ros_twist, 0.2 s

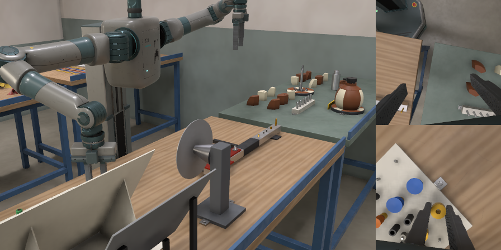R 227 -686 46, 0 0 -100, 94 35 0, 29. L 447 375 370, 0 0 -100, 0 100 0, 128. Base. Camera 830 -1605 648, -30 89 -33, 95 31 -1

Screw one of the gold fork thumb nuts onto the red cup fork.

right_twist: {linear: {x: 0.026, y: 0.040, z: 0.177}, angular: {x: 0.00, y: 0.00, z: 0.12}}
right_gripper: {position: 0.001}
left_twist: {linear: {x: 0.000, y: 0.000, z: 0.000}, angular: {x: 0.00, y: 0.00, z: 0.00}}
left_gripper: {position: 0.128}
cmd_vel: {linear: {x: 0.000, y: 0.000}, angular: {z: 0.00}}
